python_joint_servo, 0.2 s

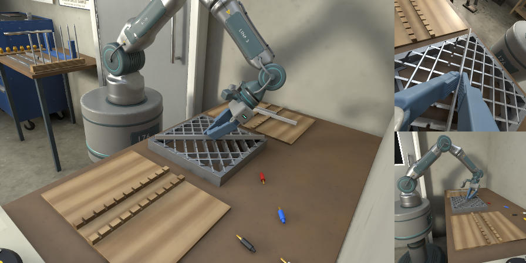R joints -10 41 93 -23 81 -29, 504 -10 880, -45 -47 -76, -76 65 4, 3. Torso joints 96. Base. Camera 954 -576 1273, -59 66 -47, 72 69 6
arm.servo_j([-0.181, 0.710, 1.630, -0.396, 1.415, -0.506])
arm.gripper.move(0.003)
torso.move(0.096)
base.move(0.000, 0.000, 0.000)

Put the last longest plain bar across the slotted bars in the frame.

arm.servo_j([-0.181, 0.712, 1.632, -0.399, 1.410, -0.500])
arm.gripper.move(0.000)
